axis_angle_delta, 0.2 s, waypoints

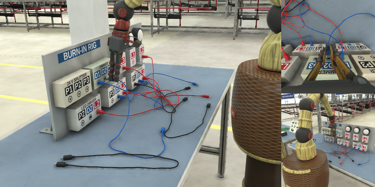R 684 -109 173, 19 -8 -98, 39 92 -1, 14. Camera 572 1162 558, 1 -94 -35, -100 1 -4

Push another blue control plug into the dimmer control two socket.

position: 0.3 0.0 0.1; rotation: 0.24 -0.02 -0.97 0.3; gripper: 0.0
